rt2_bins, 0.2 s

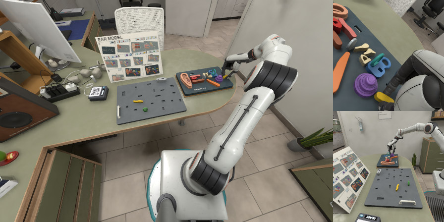R 707 -294 54, -3 1 -100, 84 54 -2, 3, tips 21 49 176, 22 82 178, 10 64 89, -14 60 80, -31 59 72. Camera 13 155 602, 56 0 -83, 0 -100 0

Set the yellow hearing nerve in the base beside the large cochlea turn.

0 128 128 124 128 128 128 255 128 128 128 128 128 128 128 128 128 128 128 128 128 128 128
